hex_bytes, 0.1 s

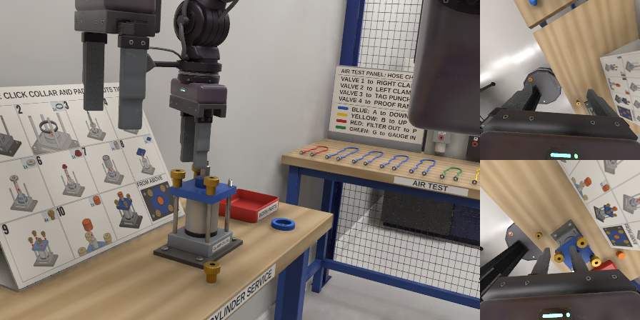R -60 180 812, 0 100 0, -50 0 87, 38. L -127 72 530, 0 100 0, -52 0 86, 110. Base. Camera 358, 2 21 98, 100 -8 0

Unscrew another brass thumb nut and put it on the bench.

82A8A27F87FF7FCA0EA6B800800800800800800000800800800
